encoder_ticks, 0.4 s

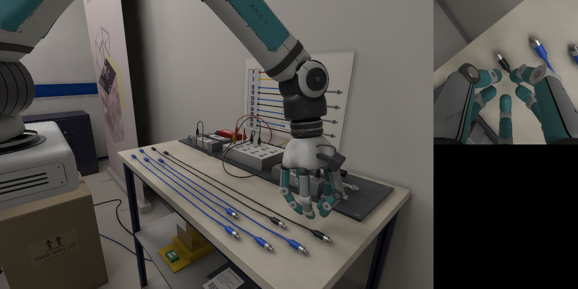R joints 32 38 97 -15 39 -113, 537 -350 57, 1 -20 -98, -3 98 -20, 29, tips 0 -22 147, 21 -6 147, 13 18 147, -13 18 147, -21 -7 147. Torso joints 720. Base. Camera 130 -552 324, 59 75 -30, 79 -62 -1
2416,2477,3153,1878,2497,764,29,0,-22,147,21,-6,147,13,18,147,-13,18,147,-21,-7,147,720,0,0,2048

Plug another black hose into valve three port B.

2423,2484,3149,1878,2493,758,29,0,-22,147,21,-7,147,13,18,147,-13,18,147,-21,-7,147,720,0,0,2048
